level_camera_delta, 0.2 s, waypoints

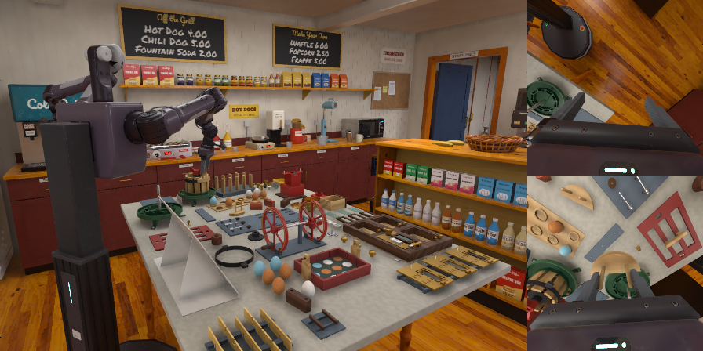R -315 345 1673, -18 98 3, -17 0 -99, 55. L -1028 220 1658, 0 100 -1, -90 0 45, 110. Base. Camera 621, 0 22 98, 100 1 0

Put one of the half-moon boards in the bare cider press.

R500499499500500500490 L500499498500500500500 B524533549
